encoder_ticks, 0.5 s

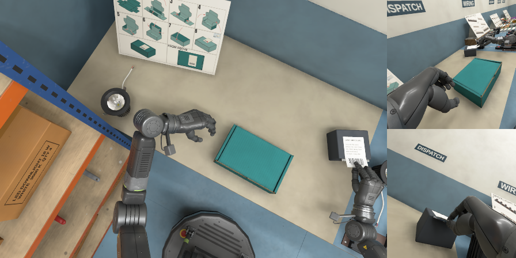R joints 60 43 -99 71 -76 -46 165, 647 -238 844, 80 29 -52, 54 3 84, 0, tips 15 43 123, 17 52 126, 6 44 68, -10 40 61, -21 40 55. L joints 27 31 9 88 76 -88 -26, 494 295 915, -4 -46 -89, -81 53 -24, 29, tips 15 -25 125, 21 -69 125, 4 -69 125, -12 -70 121, -27 -72 109. Torso joints 299. Base. Camera 318 263 1762, 21 9 -97, 44 -90 1
2726,2542,919,2859,1179,1528,3926,0,15,43,123,17,52,126,6,44,68,-10,40,61,-21,40,55,2353,2398,2154,3053,2907,1042,1755,29,15,-25,125,21,-69,125,4,-69,125,-12,-70,121,-27,-72,109,299,0,0,2048

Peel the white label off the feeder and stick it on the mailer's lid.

2737,2571,928,2908,1205,1547,3890,1,21,78,102,26,12,98,6,44,64,-10,41,57,-21,40,52,2352,2398,2155,3055,2908,1041,1756,29,15,-25,125,21,-69,125,4,-69,125,-12,-70,121,-27,-72,109,299,0,0,2048
